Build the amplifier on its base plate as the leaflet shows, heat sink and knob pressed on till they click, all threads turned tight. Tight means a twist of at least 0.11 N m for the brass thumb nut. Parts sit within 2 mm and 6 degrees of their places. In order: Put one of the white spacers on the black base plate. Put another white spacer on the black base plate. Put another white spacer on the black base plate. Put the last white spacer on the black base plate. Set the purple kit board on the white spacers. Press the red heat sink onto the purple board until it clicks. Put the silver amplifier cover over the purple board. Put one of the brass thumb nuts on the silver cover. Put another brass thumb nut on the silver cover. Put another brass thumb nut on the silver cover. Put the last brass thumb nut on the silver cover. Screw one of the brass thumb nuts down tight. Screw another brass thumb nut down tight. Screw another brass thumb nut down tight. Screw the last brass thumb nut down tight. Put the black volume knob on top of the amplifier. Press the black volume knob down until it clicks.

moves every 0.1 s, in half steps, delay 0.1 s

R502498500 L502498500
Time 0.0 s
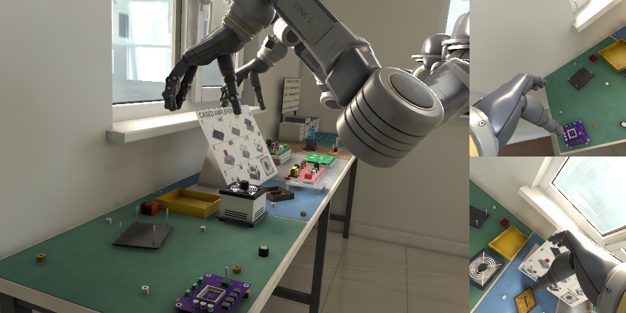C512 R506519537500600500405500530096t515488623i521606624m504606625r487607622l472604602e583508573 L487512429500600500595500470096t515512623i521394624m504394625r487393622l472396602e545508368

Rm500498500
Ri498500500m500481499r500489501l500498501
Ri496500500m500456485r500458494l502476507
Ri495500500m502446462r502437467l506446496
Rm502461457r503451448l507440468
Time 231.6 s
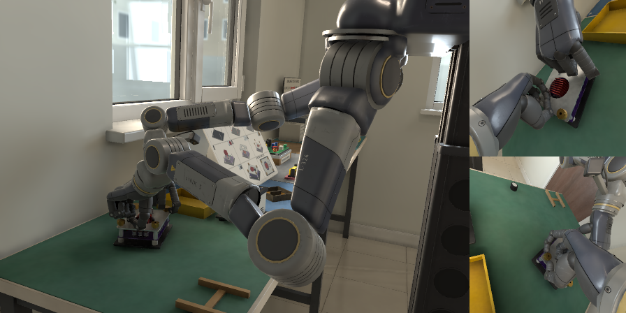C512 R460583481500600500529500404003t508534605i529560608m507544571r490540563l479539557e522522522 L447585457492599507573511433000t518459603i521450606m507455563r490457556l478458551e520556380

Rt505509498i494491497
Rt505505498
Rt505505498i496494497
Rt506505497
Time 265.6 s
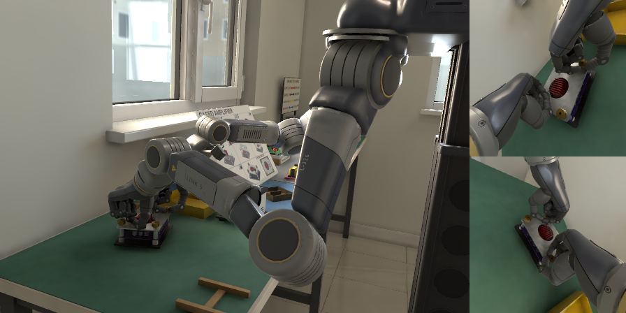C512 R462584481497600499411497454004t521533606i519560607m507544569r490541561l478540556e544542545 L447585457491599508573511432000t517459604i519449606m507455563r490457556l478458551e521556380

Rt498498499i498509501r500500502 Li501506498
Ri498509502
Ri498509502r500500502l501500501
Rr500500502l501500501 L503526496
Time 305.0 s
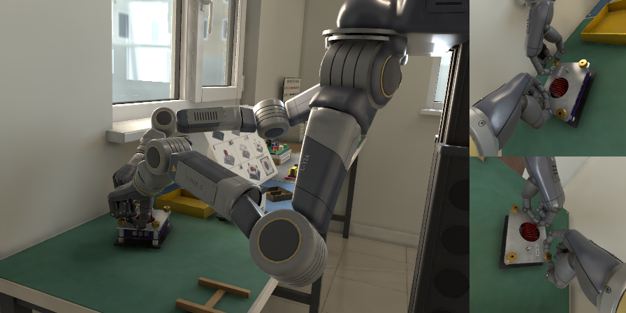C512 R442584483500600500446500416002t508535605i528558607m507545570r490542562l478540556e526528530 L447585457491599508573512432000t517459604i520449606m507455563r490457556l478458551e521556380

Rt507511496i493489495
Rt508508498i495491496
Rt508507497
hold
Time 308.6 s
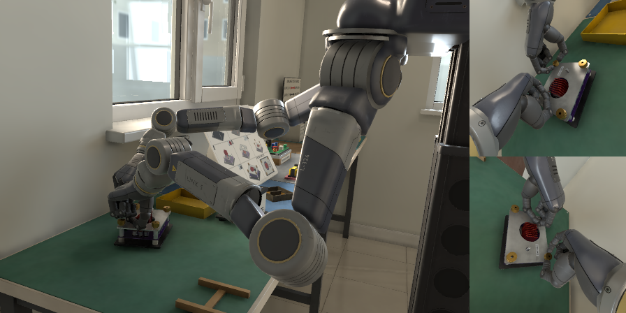C512 R442584483500600500446500416007t516532606i521563608m507545570r490542562l478540556e526528530 L447585457491599508573512432000t517459604i520449606m507455563r490457556l478458551e521556380

Rt493503500i506496500
Rt500506499i500494498
Rt506510497i495490496
Rt507512496i493489495
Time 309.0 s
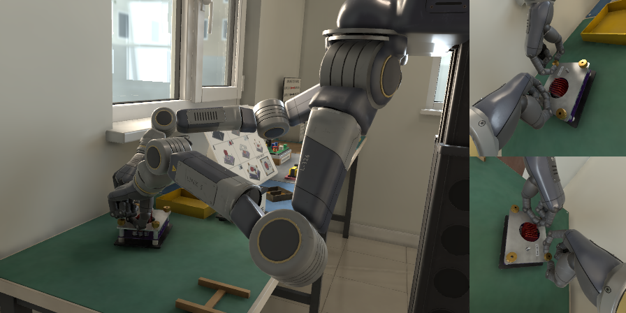C512 R442584483500600500446500416000t509537605i527556607m507545570r490542562l478540556e526528530 L447585457491599508573512432000t517459604i520449606m507455563r490457556l478458551e521556380

Rt507508498
Rt507507497i496492496
Rt508508495
Ri498491495
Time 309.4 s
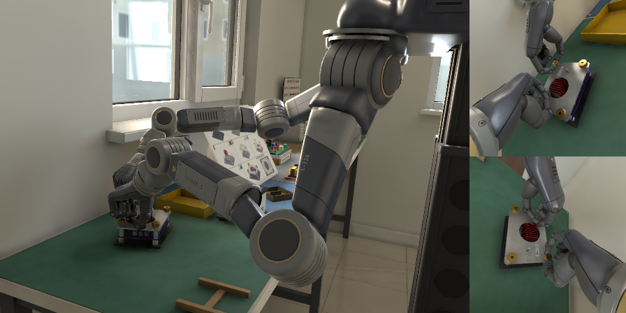C512 R442583483500600500446500416000t512537606i524557608m507545570r490542562l478540556e526528530 L447585457491599508573512432000t517459604i520449606m507455563r490457556l478458551e521556380

Rt507509495i496491494
Rt508509495
hold
Rt506511494
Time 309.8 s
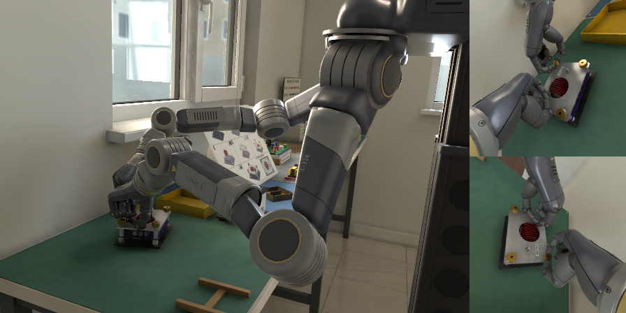C512 R442583483500600500445500416002t516535606i520559608m507545570r490542562l478540556e526528530 L447585457491599508573512432000t517459604i520449606m507455563r490457556l478458551e521556380

Rt505511494
Rt502499499i498501499
Rt502497499i498504499
Rt501497499
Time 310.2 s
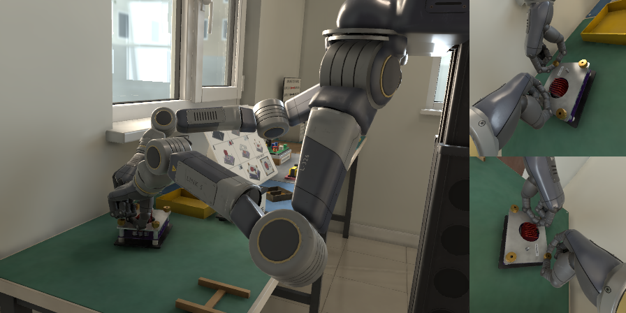C512 R442583483500600500446500416004t518534606i519560608m507545570r490542562l478540556e526528530 L447585457491599508573512432000t517459604i520449606m507455563r490457556l478458551e521556380

Rt497499500i502502500
Rt492500500i507500500
Rt489502500i509497500
Rt491502500i508496500
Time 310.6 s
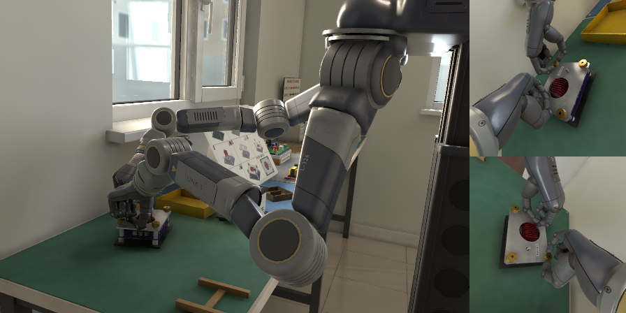C512 R442584483500600500446500416006t511532605i525562607m507545570r490542562l478540556e526528530 L447585457491599508573512432000t517459604i520449606m507455563r490457556l478458551e521556380

Rt497504500i502494499
Rt504508498i497491497
Rt508512497i494489496
Rt508508498i494491496
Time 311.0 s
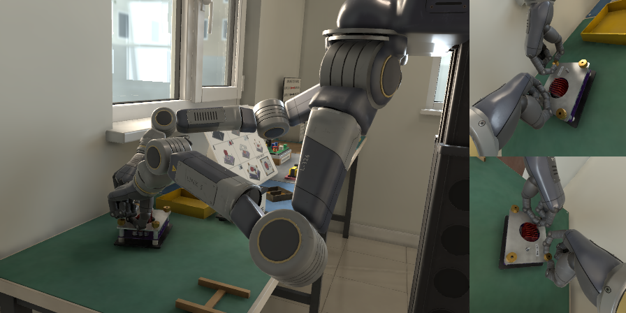C512 R442583483500600500445500416000t510537605i527556607m507545570r490542562l478540556e526528530 L447585457491599508573512432000t517459604i520449606m507455563r490457556l478458551e521556380

hold
Rt507507496
Rt507508495
Rt507509494
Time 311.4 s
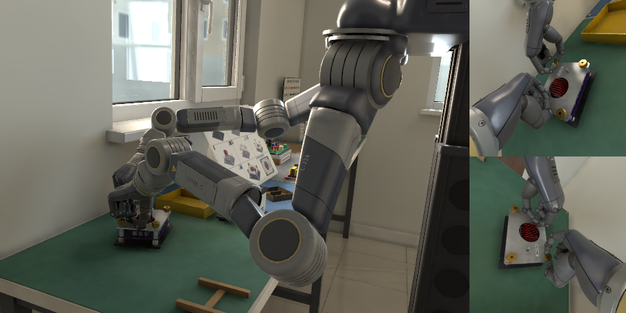C512 R442583483500600500446500416000t512536606i525557608m507545570r491542562l478540556e526528530 L447585457491599508573512432000t517459604i520449606m507455563r490457556l478458551e521556380

Rt507509494i496491494
Rt508510494
hold
Rt506511494
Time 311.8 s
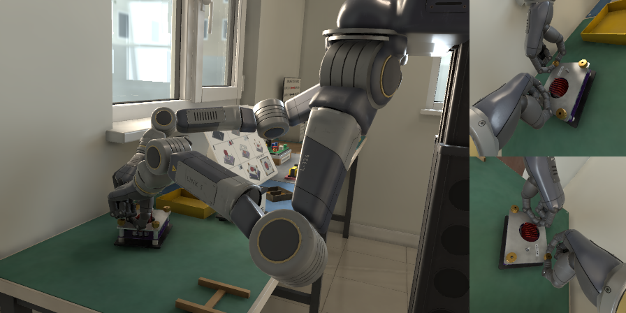C512 R442583483500600500446500416002t517535606i519559608m507545570r491542562l478540556e526528530 L447585457491599508573512432000t517459604i520449606m507455563r490457556l478458551e521556380

Rt502499500i499500500
Ri498503500
Rt501498499i499504499
Rt499498499i501503499
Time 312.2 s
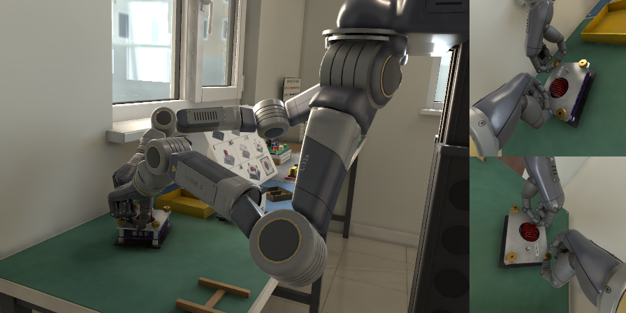C512 R442583483500600500446500416005t519533606i518562608m507545570r490542562l478540556e526528530 L447585457491599508573512432000t517459604i520449606m507455563r490457556l478458551e521556380

Rt494499500i505501500
Rt490501500i509498500
Rt489502500i509496500
Rt494503500i505495500
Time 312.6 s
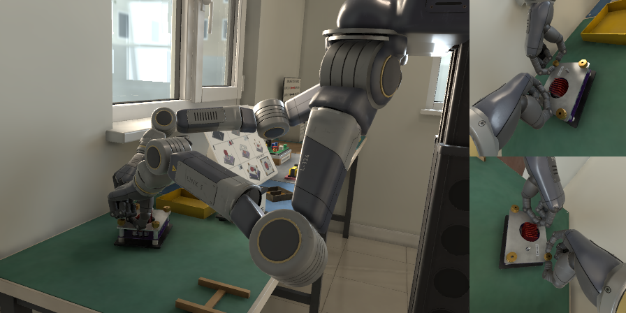C512 R442584483500600500446500416006t511533605i525562608m507545570r491542562l478540556e526528530 L447585457491599508573512432000t517459604i520449606m507455563r490457556l478458551e521556380

Rt502507499i499493498
Rt507511497i494489496
Rt508511496i494489495
Rt508507497i495491495
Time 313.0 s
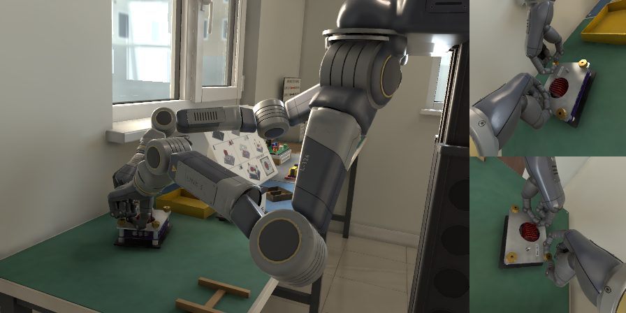C512 R442583483500600500445500416000t510538606i527556608m507545570r490542562l478540556e526528530 L447585457491599508573512432000t517459604i520449606m507455563r490457556l478458551e521556380

hold
Rt507507496
Rt508508495i495491494
hold
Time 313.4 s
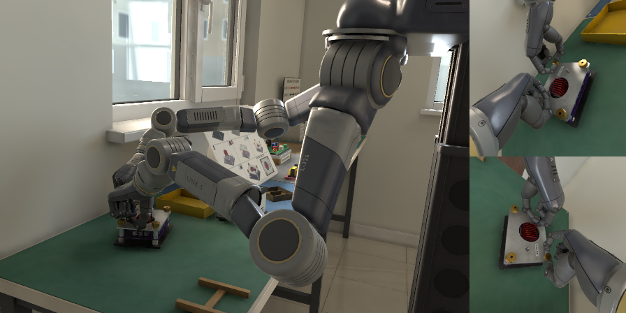C512 R442583483500600500445500416000t512537606i526556608m507545570r490542562l478540556e526528530 L447585457491599508573512432000t517459604i520449606m507455563r490457556l478458551e521556380

Rt508509494i495491494
Rt508510494
hold
Rt506511494i499490494
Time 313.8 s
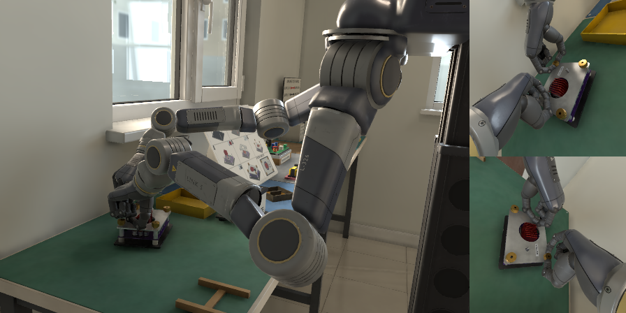C512 R442583483500600500446500416002t517535606i521559608m507545570r490542562l478540556e526528530 L447585457491599508573512432000t517459604i520449606m507455563r490457556l478458551e521556380

Rt502499499i497502499
Rt502497499i498505499
Rt500497500
Rt496499500i503502500
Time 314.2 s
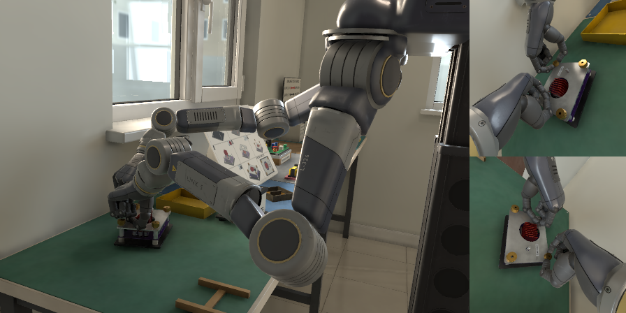C512 R442584483500600500446500416006t519532605i518562607m507545570r490542562l478540556e526528530 L447585457491599508573512432000t517459604i520449606m507455563r490457556l478458551e521556380

Rt492501500i508499500
Rt490502500i510496500
Rt492503500i507495500
Rt498505499i501494499
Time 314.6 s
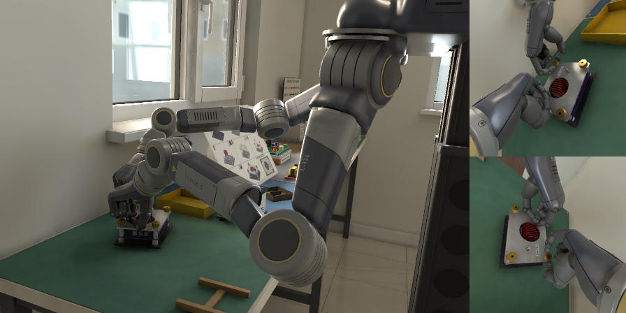C512 R442584483500600500446500416004t508534605i528560607m507545570r490542562l478540556e526528530 L447585457491599508573512432000t517459604i520449606m507455563r490457556l478458551e521556380

Rt504509498i495491497
Rt507511496i493489495
Rt508508498
R500502500t508507497i496491495
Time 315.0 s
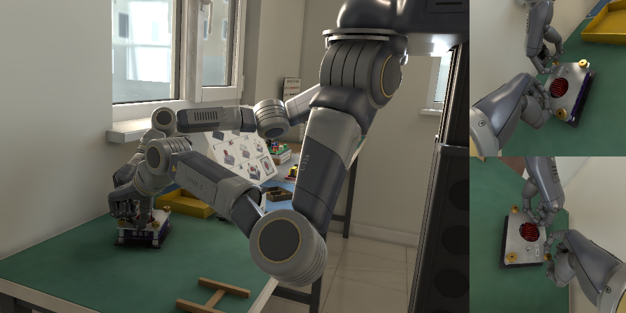C512 R442583483500600500446500416000t509537606i525557608m507545570r491542562l478540556e526528530 L447585457491599508573512432000t517459604i520449606m507455563r490457556l478458551e521556380

Rt509508496i497491495
Rt508508495
Ri496491494
Rt508509495
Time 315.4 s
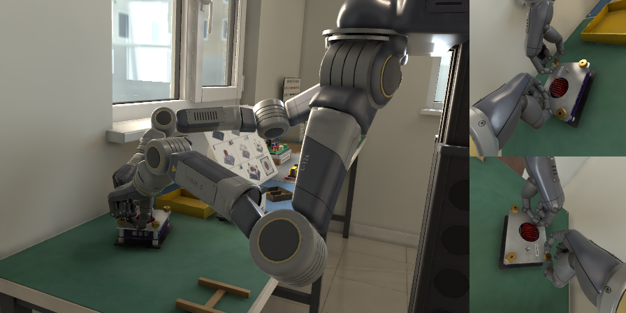C512 R442583483500600500445500416000t513536606i524557608m507545570r490542562l478540556e526528530 L447585457491599508573512432000t517459604i520449606m507455563r490457556l478458551e521556380

hold
Rt507510494i498490494
hold
Rt503499500i497501500
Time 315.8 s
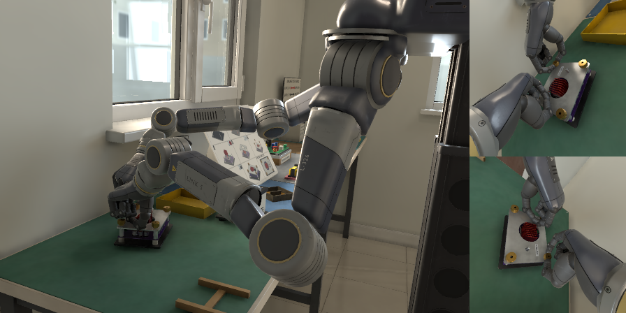C512 R442583483500600500445500416002t517535606i520559608m507545570r490542562l478540556e526528530 L447585457491599508573512432000t517459604i520449606m507455563r490457556l478458551e521556380

Rt502498500i498504500
Rt502497499i499504499
Rt498498499i502502499
Rt493500500i506500500
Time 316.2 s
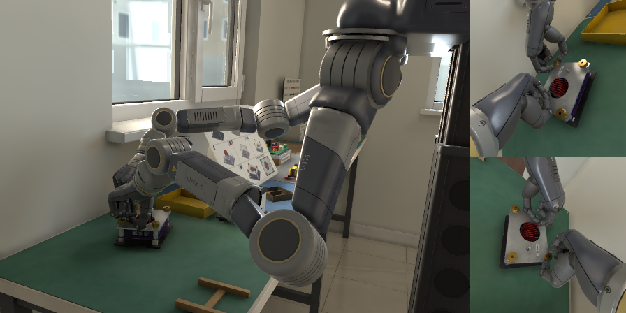C512 R442584483500600500446500416007t519532605i518563607m507545570r490542562l478540556e526528530 L447585457491599508573512432000t517459604i520449606m507455563r490457556l478458551e521556380

Rt489502500i509498500
Rt490503500i508496500
Rt496504500i504495500
Rt503507499i498492498
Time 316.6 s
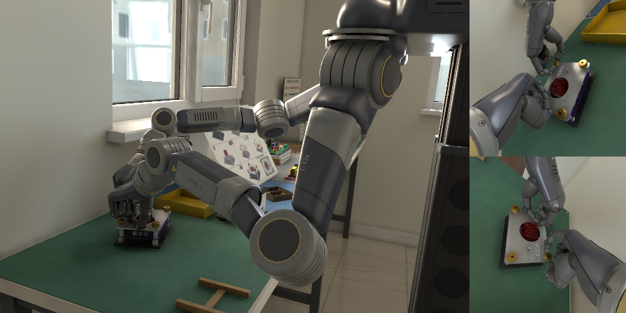C512 R442584483500600500446500416003t507535605i528559607m507545570r490542562l478540556e526528530 L447585457491599508573512432000t517459604i520449606m507455563r490457556l478458551e521556380

Rt507511497i494489496
Rt508508497i494490495
Rt508507497
Rt508507496i496492495
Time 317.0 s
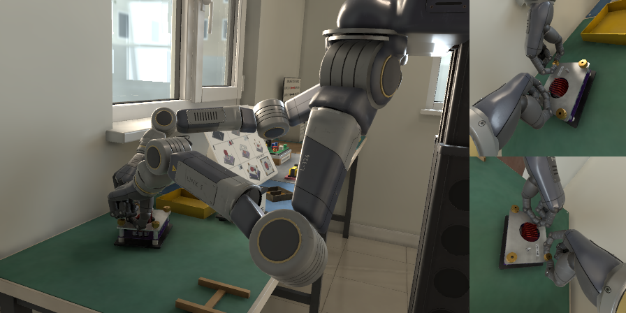C512 R442584483500600500446500416000t511537606i526556608m507545570r490542562l478540556e526528530 L447585457491599508573512432000t517459604i520449606m507455563r490457556l478458551e521556380

hold
Rt507509495i495491495
Rt507509494i495491494
Rt508509494
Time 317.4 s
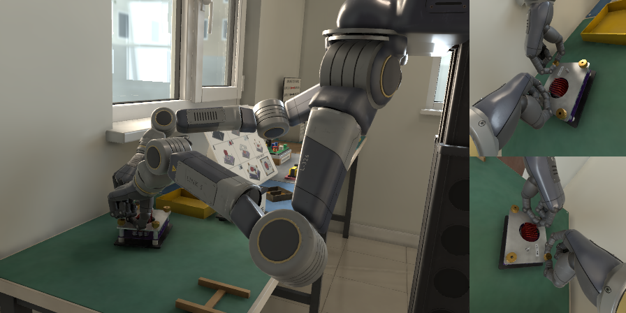C512 R442583483500600500446500416002t514535606i521558608m507545570r490542562l478540556e526528530 L447585457491599508573512432000t517459604i520449606m507455563r490457556l478458551e521556380

Rt507511494i499491495
Rt506511494i501490495
Rt501500500i500500499
Rt501499499i500502499
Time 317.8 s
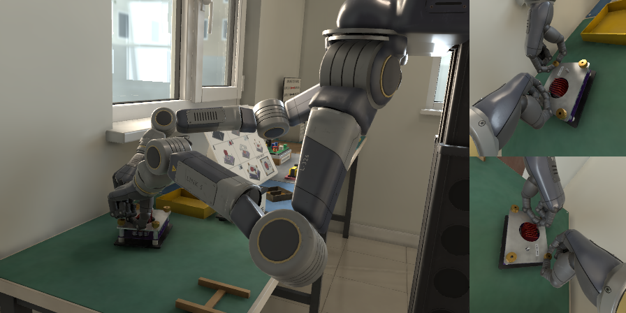C512 R442584483500600500445500416003t519534606i518559608m507545570r490542562l478540556e526528530 L447585457491599508573512432000t517459604i520449606m507455563r490457556l478458551e521556380

Rt501498499i500504499
Rt500498499i501503500
Rt495499500i504501500
Rt491501500i508499500
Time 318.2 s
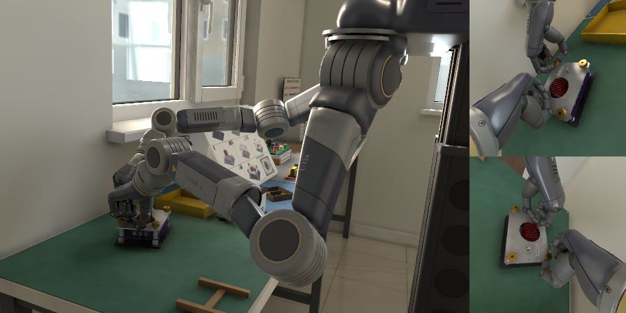C512 R442584483500600500446500416007t517532605i520563608m507545570r490542562l478540556e526528530 L447585457491599508573512432000t517459604i520449606m507455563r490457556l478458551e521556380

Rt489502500i509496500
Rt493503500i506495500
Rt499506499i500493498
Rt506510497i495490496
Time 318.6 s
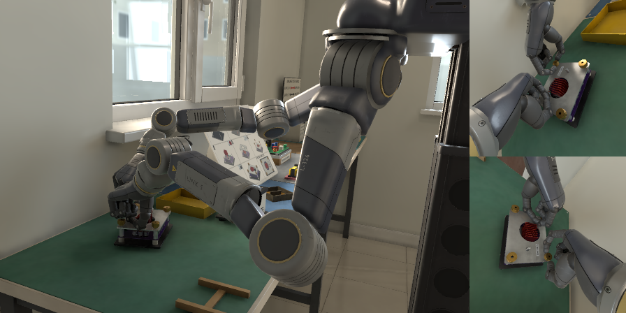C512 R442584483500600500446500416001t508535605i528558607m507545570r490542562l478540556e526528530 L447585457491599508573512432000t517459604i520449606m507455563r490457556l478458551e521556380

Rt508511496i494489495
Rt508508498i495491496
Rt507507497
Rt508507496i494492495
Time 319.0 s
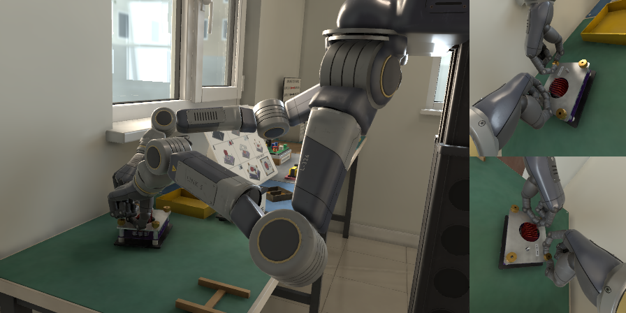C512 R442583483500600500445500416000t511538606i527556608m507545570r490542562l478540556e526528530 L447585457491599508573512432000t517459604i520449606m507455563r490457556l478458551e521556380

Ri494492494
Rt508508495
Rt508509494i497491494
Rt508510494i497491494
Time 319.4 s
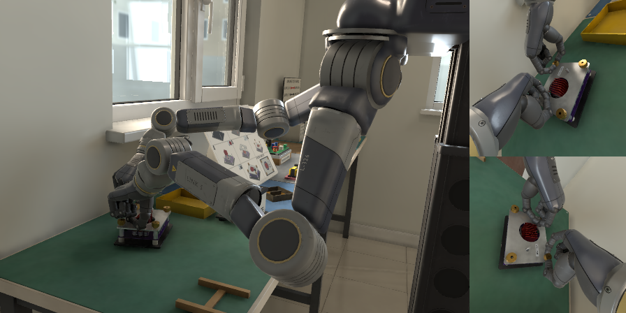C512 R442584483500600500446500416001t514535606i523558608m507545570r491542562l478540556e526528530 L447585457491599508573512432000t517459604i520449606m507455563r490457556l478458551e521556380

hold
Ri499490495
Rt501499500i499501500
Rt501498500i500504500
